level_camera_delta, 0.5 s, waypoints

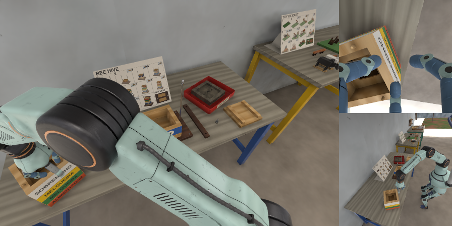R -414 566 249, 0 100 6, 6 6 -100, 47, tips 0 -32 146, 27 16 147, -27 16 146. Base. Camera 1521, 0 74 68, 100 0 0

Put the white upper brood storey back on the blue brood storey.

R413520449494490500499t500499500i501500499m500500500 B501500500
